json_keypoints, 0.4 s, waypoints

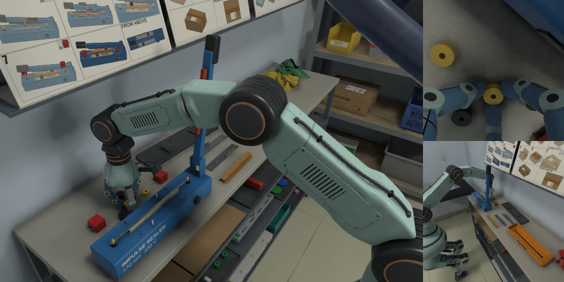R 591 120 855, 0 0 -100, -12 99 0, 18, tips 0 -17 147, 14 8 147, -14 8 147. Base. Camera 50 498 1489, 47 -68 -57, -82 -58 1
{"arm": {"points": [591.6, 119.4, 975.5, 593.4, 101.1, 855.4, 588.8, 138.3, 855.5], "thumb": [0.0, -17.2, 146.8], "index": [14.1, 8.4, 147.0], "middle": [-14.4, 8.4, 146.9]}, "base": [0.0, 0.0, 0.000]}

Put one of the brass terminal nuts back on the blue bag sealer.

{"arm": {"points": [591.2, 119.6, 977.5, 592.3, 109.4, 857.5, 590.0, 129.9, 857.5], "thumb": [0.0, -10.2, 142.7], "index": [3.3, 2.1, 141.1], "middle": [-3.6, 2.6, 141.0]}, "base": [-0.1, 0.2, 0.000]}
